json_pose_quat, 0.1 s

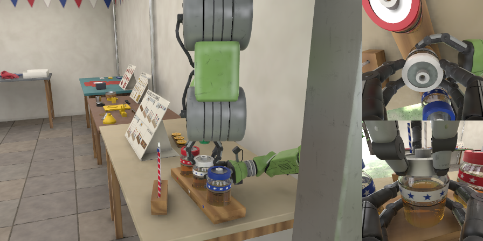R 488 28 68, 18 98 -11, 98 -18 0, 69, tips 18 -40 147, 18 45 146, -18 44 146, -18 -39 147. L 492 32 133, 1 0 -100, -31 -95 0, 54, tips 21 34 146, 18 -36 146, -18 -37 146, -18 37 146. Base. Camera -456 444 543, 91 -32 -25, -33 -94 -1
{"right": {"position": [0.488, 0.028, 0.068], "rotation": [0.427, -0.571, -0.476, -0.515], "gripper": 0.069, "thumb": [0.018, -0.040, 0.147], "index": [0.018, 0.045, 0.146], "middle": [-0.018, 0.044, 0.146], "ring": [-0.018, -0.039, 0.147]}, "left": {"position": [0.492, 0.032, 0.133], "rotation": [0.000, 0.987, -0.158, 0.004], "gripper": 0.054, "thumb": [0.021, 0.034, 0.146], "index": [0.018, -0.036, 0.146], "middle": [-0.018, -0.037, 0.146], "ring": [-0.018, 0.037, 0.146]}, "base": [0.000, 0.000, 0.000]}

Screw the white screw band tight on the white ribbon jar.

{"right": {"gripper": 0.054, "thumb": [0.018, -0.014, 0.140], "index": [0.018, 0.007, 0.139], "middle": [-0.018, 0.007, 0.139], "ring": [-0.018, -0.001, 0.136]}, "left": {"rotation": [0.000, 0.989, -0.150, 0.005], "gripper": 0.039, "thumb": [0.019, 0.011, 0.139], "index": [0.019, 0.000, 0.134], "middle": [-0.017, -0.001, 0.135], "ring": [-0.017, 0.000, 0.134]}}
